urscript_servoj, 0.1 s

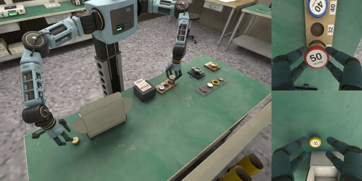R joints 94 91 -130 65 -61 60 -20, 318 -632 79, 8 17 -98, -95 30 -2, 41, tips 19 -28 131, 19 29 131, -19 29 131, -19 -29 131. L joints 90 32 -122 94 87 -58 55, 460 139 72, 0 0 -100, -99 13 0, 37, tips 18 26 131, 19 -27 131, -19 -27 131, -19 27 131. Torso joints 780. Base. Camera 819 -651 752, -48 52 -70, 74 67 -1
servoj([1.6437, 1.5883, -2.2698, 1.1329, -1.0569, 1.0400, -0.3531]) # right
rq_move(161) # right
set_thumb([0.019, -0.028, 0.131]) # right
set_index([0.019, 0.029, 0.131]) # right
set_middle([-0.019, 0.029, 0.131]) # right
set_ring([-0.019, -0.029, 0.131]) # right
servoj([1.5697, 0.5524, -2.1220, 1.6430, 1.5248, -1.0158, 0.9686]) # left
rq_move(171) # left
set_thumb([0.018, 0.026, 0.131]) # left
set_index([0.019, -0.027, 0.131]) # left
set_middle([-0.019, -0.027, 0.131]) # left
set_ring([-0.019, 0.027, 0.131]) # left
set_torso([0.780])
set_base([0.000, 0.000, 0.0000])

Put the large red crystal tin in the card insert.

servoj([1.5712, 1.5103, -2.3184, 1.1073, -0.9478, 0.9493, -0.3743]) # right
rq_move(193) # right
set_thumb([0.019, -0.024, 0.130]) # right
set_index([0.019, 0.022, 0.129]) # right
set_middle([-0.019, 0.022, 0.129]) # right
set_ring([-0.019, -0.022, 0.130]) # right
servoj([1.5205, 0.5303, -2.1300, 1.5946, 1.5030, -0.9834, 0.9616]) # left
rq_move(205) # left
set_thumb([0.019, 0.016, 0.128]) # left
set_index([0.020, -0.010, 0.126]) # left
set_middle([-0.018, -0.010, 0.126]) # left
set_ring([-0.018, 0.011, 0.126]) # left
set_base([0.000, 0.000, -0.0001])
